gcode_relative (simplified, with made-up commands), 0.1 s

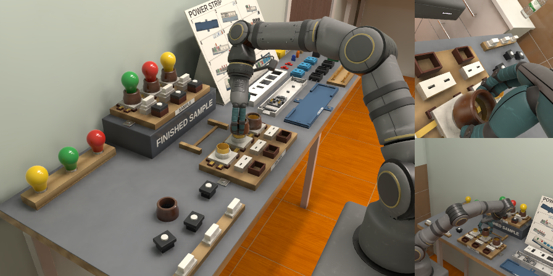R 463 -110 75, 0 0 -100, -33 94 0, 41, tips 12 13 104, 21 66 105, 6 66 105. Base. Camera 92 645 578, 44 -71 -54, -85 -52 0

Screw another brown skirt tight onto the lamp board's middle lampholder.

G91 G1 X-0.4 Y-0.1 Z-3.5 A0.0 B0.0 C0.0 S26.0
